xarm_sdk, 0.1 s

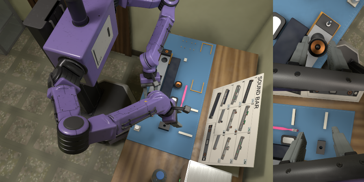R 536 -181 181, 47 14 -87, 28 -96 0, 56. L 376 -65 87, 18 -40 -90, -91 -41 0, 41. Base. Camera 486 -544 1160, -16 40 -90, 95 31 -2
right.set_servo_cartesian([535.6, -180.7, 181.3, 180.0, -29.1, 16.5])
right.set_gripper_position(504)
left.set_servo_cartesian([376.0, -65.4, 87.0, -179.9, -26.2, -65.8])
left.set_gripper_position(370)
base.move(0.0, 0.0, 0.0)

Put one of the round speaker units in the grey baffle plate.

right.set_servo_cartesian([535.6, -180.6, 181.3, 180.0, -29.1, 16.5])
left.set_servo_cartesian([379.9, -74.6, 79.7, -179.8, -26.2, -65.8])
left.set_gripper_position(281)
base.move(0.0, 0.1, 0.0)
